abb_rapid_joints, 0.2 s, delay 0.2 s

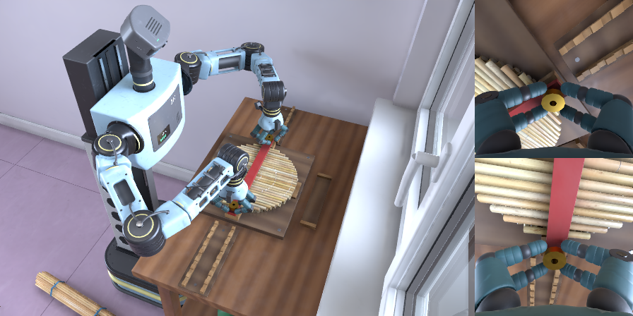R joints 78 45 -74 119 86 -100 64, 403 -135 27, 0 0 -100, 99 14 0, 16, tips 19 -16 109, 19 17 109, -19 16 109, -19 -16 109. L joints 76 58 -71 121 87 -100 -64, 404 202 28, 0 0 -100, 59 81 0, 16, tips 19 16 109, 19 -16 109, -19 -16 109, -19 17 109. Torso joints 542. Base. Camera 710 -888 1048, -26 66 -70, 93 37 1
T_ROB_R: MoveAbsJ [78.4,45.4,-74.5,118.7,85.9,-100.0,64.1], vmax, fine, tool0;
T_ROB_R: g_MoveTo 16.3;
T_ROB_R: Set_thumb [18.6,-15.9,109.1];
T_ROB_R: Set_index [18.6,16.6,109.3];
T_ROB_R: Set_middle [-18.6,15.7,109.0];
T_ROB_R: Set_ring [-18.6,-16.1,109.1];
T_ROB_L: MoveAbsJ [75.9,57.6,-71.3,121.4,86.8,-99.7,-64.2], vmax, fine, tool0;
T_ROB_L: g_MoveTo 16.3;
T_ROB_L: Set_thumb [18.6,16.0,108.8];
T_ROB_L: Set_index [18.6,-16.5,109.2];
T_ROB_L: Set_middle [-18.6,-15.9,109.1];
T_ROB_L: Set_ring [-18.6,16.6,108.8];
Set_torso [542.1];
Set_base [0.0,0.0,0.0];

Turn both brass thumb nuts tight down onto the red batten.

T_ROB_R: MoveAbsJ [79.2,45.4,-75.6,118.5,86.1,-99.4,0.9], vmax, fine, tool0;
T_ROB_R: g_MoveTo 16.5;
T_ROB_R: Set_thumb [18.6,-16.6,109.0];
T_ROB_R: Set_index [18.6,16.8,109.4];
T_ROB_R: Set_middle [-18.6,16.2,108.9];
T_ROB_R: Set_ring [-18.6,-16.4,108.9];
T_ROB_L: MoveAbsJ [75.0,57.5,-70.4,121.4,86.4,-100.0,-1.0], vmax, fine, tool0;
T_ROB_L: Set_thumb [18.6,16.1,108.7];
T_ROB_L: Set_index [18.6,-16.9,108.6];
T_ROB_L: Set_middle [-18.6,-16.5,109.0];
T_ROB_L: Set_ring [-18.6,17.2,108.6];
Set_torso [543.4];
Set_base [-0.1,0.0,0.0];
